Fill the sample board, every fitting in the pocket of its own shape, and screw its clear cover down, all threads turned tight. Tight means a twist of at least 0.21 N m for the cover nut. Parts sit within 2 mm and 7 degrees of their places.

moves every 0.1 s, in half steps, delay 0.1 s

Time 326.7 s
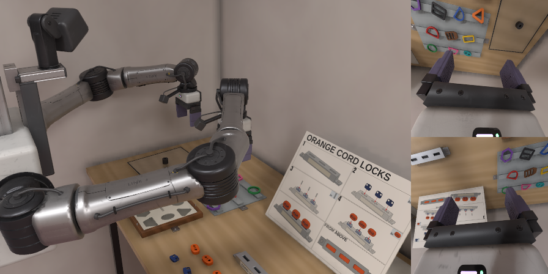C524 R519633511500600500452500588094e502605433 L484639590500600500452500588094e404605599

hold
R500498500 L500498500
R500492500e500492500 L500492500e500492500
R500482500e500482500 L500482500e500482500
R500474500e500472500 L500474500e500472500
R500466500e500466500 L500466500e500466500
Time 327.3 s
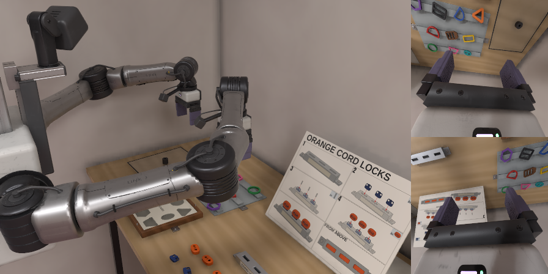C524 R519631511500600500452500588094e502603433 L484637590500600500452500588094e404603599

R500458500e500462500 L500458500e500462500
R500452500e498456501 L500452500e502456499
R500454500e498458501 L500456500e502458499
R500460500e500462500 L500460500e502462499
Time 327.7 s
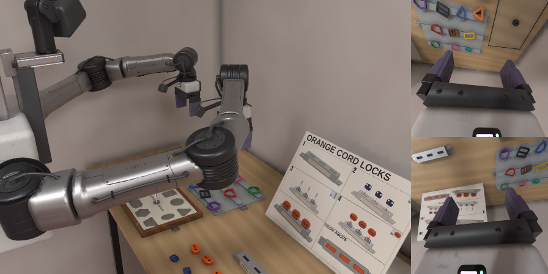C524 R519622511500600500452500588094e502595433 L484628590500600500452500588094e404595599

R500462500e500462500 L500462500e502464499
R500464500e500464500 L500464500e500464500
R501466502e500466500 L500466500e500464500
R500466500e500466500 L500466500e500464500
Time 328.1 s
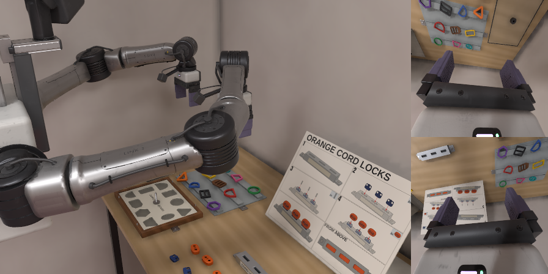C524 R519614511500600500452500588094e502587434 L484619590500600500452500588094e404587599

R500468500e500468500 L500468500e500468500
R500466500e500466500 L500466500e500468500
R500464500e500464500 L500464500e500466500
R500466500e502464499 L500466500e500464500
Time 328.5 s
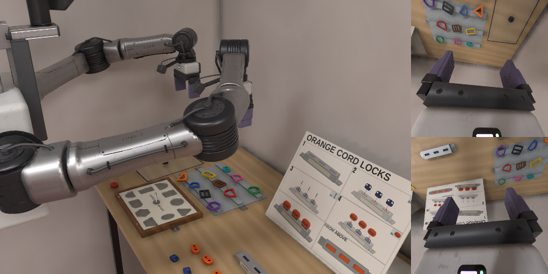C524 R519607511500600500452500588094e502580434 L484612590500600500452500588094e404579599

R500462500e500462500 L500462500e500462500
R500464500e500462500 L500464500e500462500
R500464500e500464500 L500464500e500462500
R500462500e500464500 L500462500e500464500
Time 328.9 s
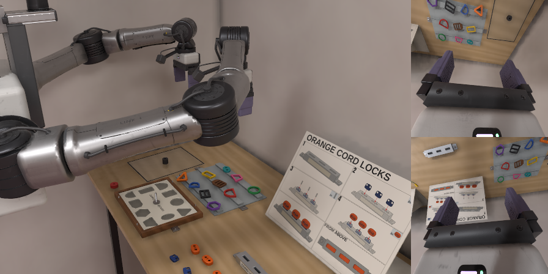C524 R519598511500600500452500588094e502571434 L484604590500600500452500588094e404571599

R500460500e500462500 L500460500e500462500
R500462500e500460500 L500462500e500462500
R500464500e500462500 L500462500e500462500
R500462500e500464500 L500462500e500462500
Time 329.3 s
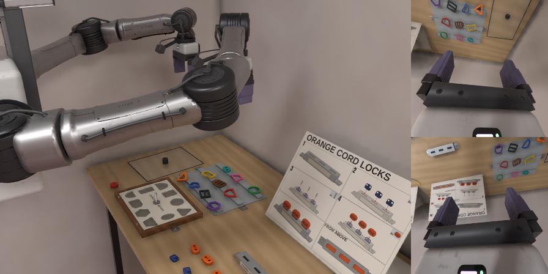C524 R519590511500600500452500588094e502563434 L484596590500600500452500588094e404563599

R500462500e500464500 L500464500e500462500
R500464500e500464500 L500464500e500464500
R500466500e500464500 L500466500e500466500
R500466500e500464500 L500466500e500466500
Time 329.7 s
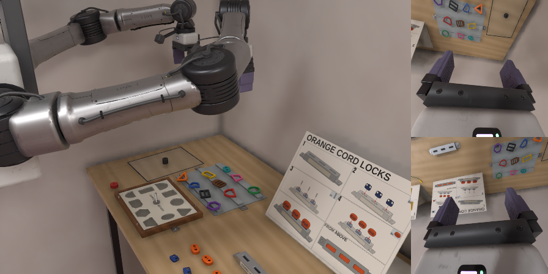C524 R519582511500600500452500588094e502555434 L484588590500600500452500588094e404555599

R500466500e500466500 L500468500e500466500
R500464500e500466500 L500464500e500466500
R500464500e500464500 L500464500e500464500
R500466500e500464500 L500466500e500464500
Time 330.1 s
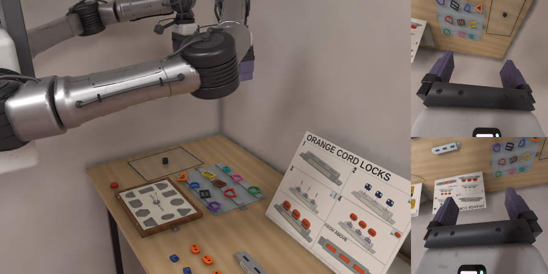C524 R519575511500600500452500588094e502548434 L484580590500600500452500588094e404548599

R500468500e500468500 L500468500e500466500
R500468500e500468500 L500466500e500468500
R500468500e500466500 L500466500e500466500
R500466500e500466500 L500466500e500466500
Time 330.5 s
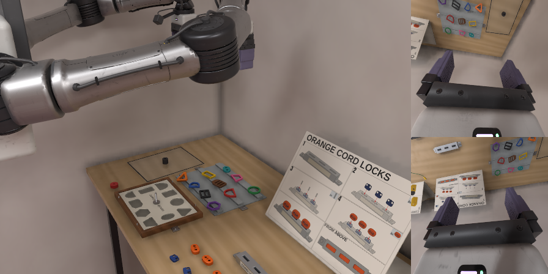C524 R519568511500600500452500588094e502541434 L484573590500600500452500588094e404540599

R500468500e502468499 L500470500e500468500
R500476500e502470499 L500476500e500470503
R500486500e502480499 L500486500e501480502
L500494500
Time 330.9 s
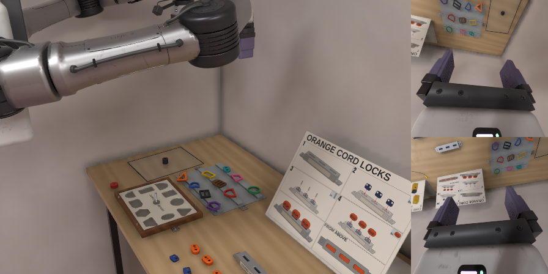C524 R519561511500600500452500588094e502534434 L484567590500600500452500588094e404533599

hold
hold
hold
R500498500
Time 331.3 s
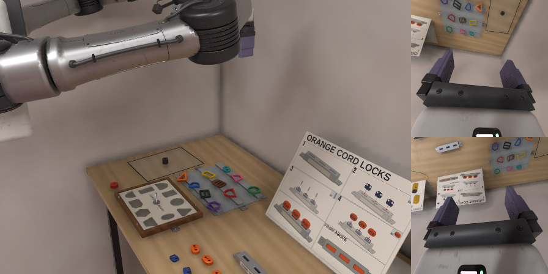C524 R519561511500600500452500588094e502533433 L484566590500600500452500588094e404532599

hold
B500500495
B501500485
B502500474
B503500463
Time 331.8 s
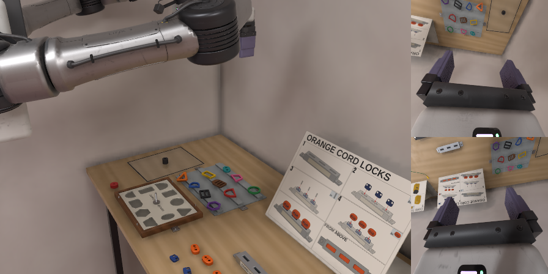C524 R520561509500600500454500589094e502533431 L486566588500600500454500589094e406532599

B503500454
B504500445
B504501437
B504501431
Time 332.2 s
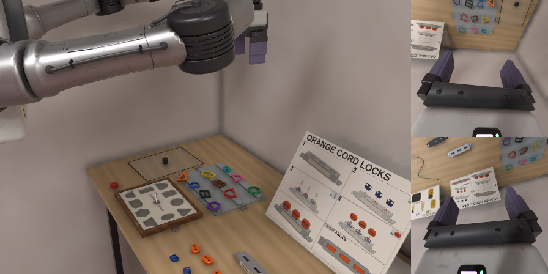C524 R526561490500600500466500594094e497533415 L503566573500600500466500594094e425532594

B505501426
B506501423
B506502420
B505502420
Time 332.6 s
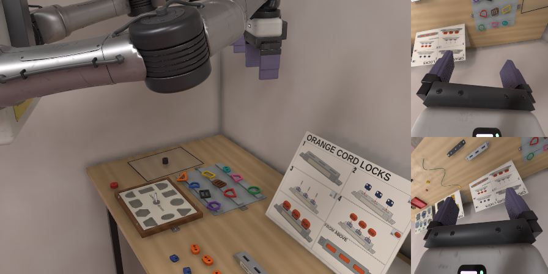C524 R529561458500600500488500599094e486533391 L526566544500600500487500599094e454532581

B505502420
B505503423
B504503427
B504502432
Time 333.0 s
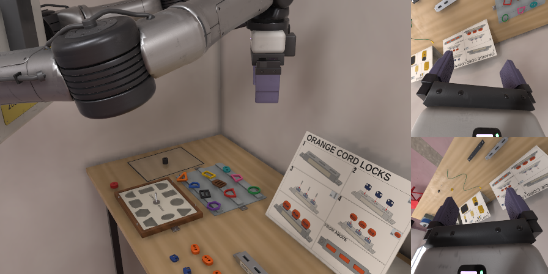C524 R525560423500600500511500599094e467533368 L542566507500600500511500599094e481532561

B503502439
B503503447
B502502456
B502502465
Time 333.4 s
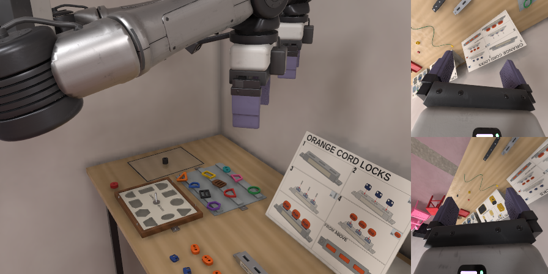C524 R516561397500600500530500596094e449533355 L548566477500600500529500596094e499532541

B501501475
B501501486
hold
hold
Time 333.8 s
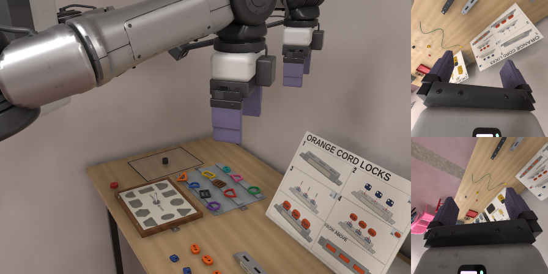C524 R511561387500600500537500593094e440533350 L549566464500600500537500593094e505532532

hold
hold
hold
L499502498498500501500
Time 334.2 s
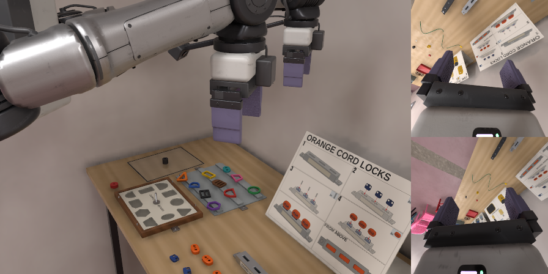C524 R511561387500600500537500593094e440533350 L549566465500600500537500593094e505532532

L495506493495498503500
L492512486491496504500
L489518478483496507500
L485524472478494511500
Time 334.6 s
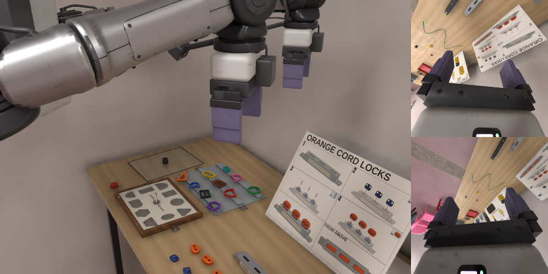C524 R511561387500600500537500593094e440533350 L548567463498600496536504593094e505534532

L478528466473490517500
L473528458468486520500
L469526453463482524500
L467522450459478529500
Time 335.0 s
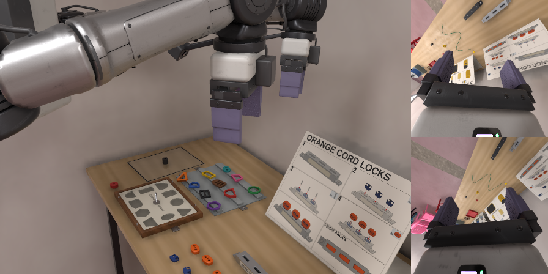C524 R511561387500600500537500593094e440533350 L544573456488596477527526593094e505541534

L467516450454472535500e498548521
L467508450452468539500
L470498455451464545500
L477490460449460553500
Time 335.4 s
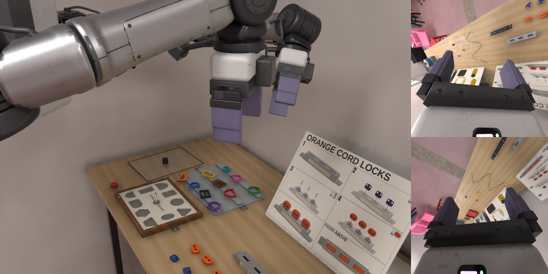C524 R511561387500600500537500593094e440533350 L537576445474579444499558582094e505551539

L486480470448456562500
L497472482448454569500
L513468498450450575500
L529468514452448581500
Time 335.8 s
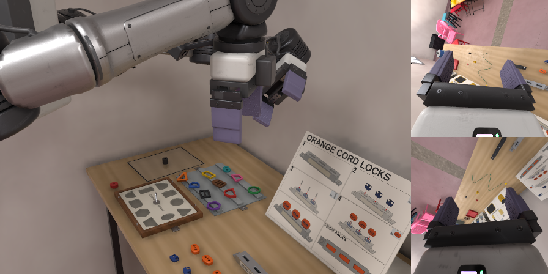C524 R511561387500600500537500593094e440533350 L534573438471539412448571548094e501566546

L543472533454448587500
L557482553453446592500
L567496570454446597500
L573514585455446598500
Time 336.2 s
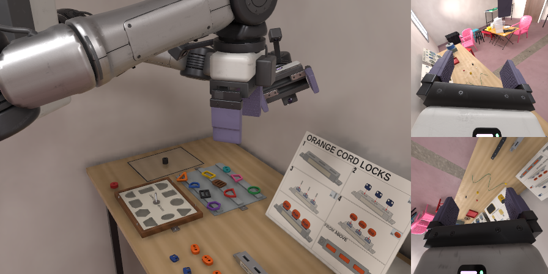C524 R511560387500600500537500593094e440533350 L542567444499495400404529499094e494579555

L575532602456448600500
L568552613457448602500
L558570623460448602500
L544588628462450598500
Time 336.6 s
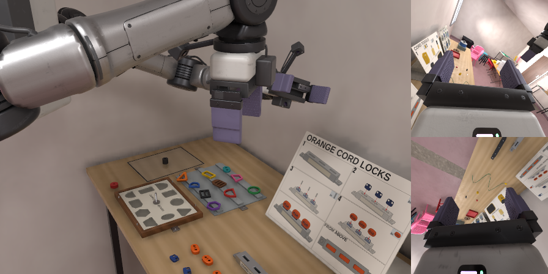C524 R511560387500600500537500593094e440533350 L557573465547482414419453465094e482589567

L529602631467450595500e438520554
L511610632472450591500
L491612632477450588500
L473612627480450583500e444492552
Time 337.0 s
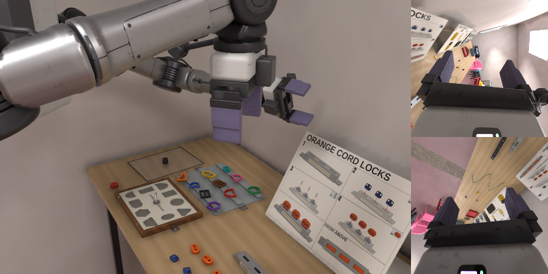C524 R511560387500600500537500593094e440533350 L564594493579510439485407465094e470593579

L456606617484452578500e448490547
L441598606487456575500e452484544
L429584597491458573500e459476542
L422572587494460568500e465470537
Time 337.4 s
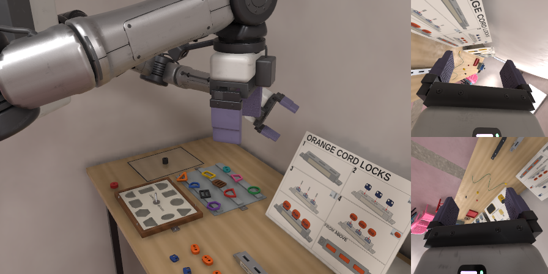C524 R511561387500600500537500593094e440533350 L555616518578551464549414483094e458590589

L417562576498464563500e470468534
L414550566503468559500e474468529
L414540559505470555500e479468525
L418528551506474550500e483466522
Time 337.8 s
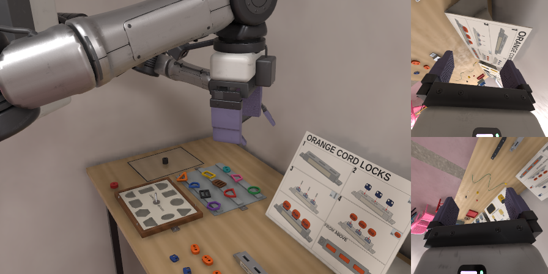C524 R511561387500600500537500593094e440533350 L538630535553583481584446504094e451583597

L420520542506478547500e487468519
L427512535507480541500e489474515
L435508529508482536500e492476513
L441502525508486531500e495476511
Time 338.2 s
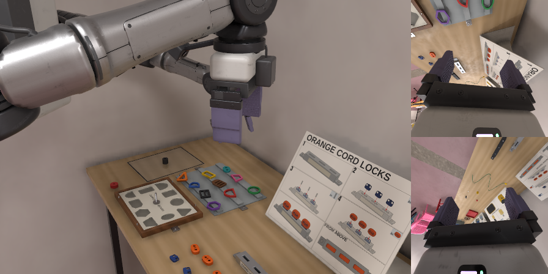C524 R511561387500600500537500593094e440533350 L521634544525596492596477518094e448577601

L451498520507490527500e496480508
L460498516506492523500
L469498512504494517500
L479498508504496512500
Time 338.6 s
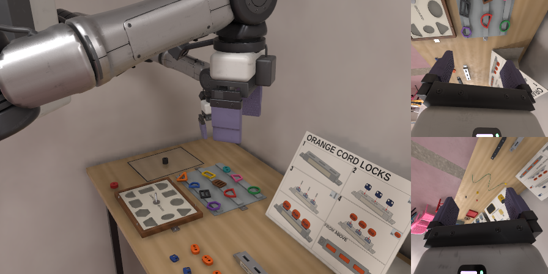C524 R511560387500600500537500593094e440533350 L510634549506600498596495526094e447572603

L488500504
L497500500501498502500
hold
hold
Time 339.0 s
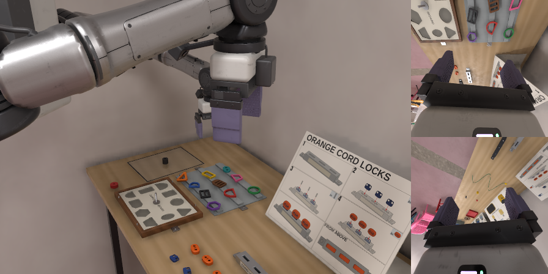C524 R511561387500600500537500593094e440533350 L507634550500600500596500528094e447571603

hold
L504514519500500500460
L508530539500500500460
L513546557500500500460
